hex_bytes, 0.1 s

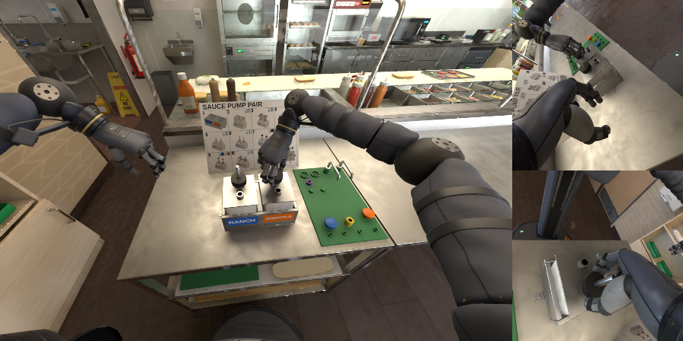R 63 397 379, 0 100 0, -62 0 -78, 51, tips 15 14 124, 24 80 126, 7 80 125, -10 40 66, -21 39 60. L -300 330 326, 0 100 -1, -100 0 -4, 44, tips 15 -17 124, 23 -76 126, 6 -77 125, -10 -40 66, -21 -39 59. Base. Camera 562, 0 71 71, 100 0 0

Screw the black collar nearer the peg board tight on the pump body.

8008008007FE8038198F98018638007F378F80080078D8008008008008008008008008008008008008008A5800800800800800800800800800800800800800800800800800800
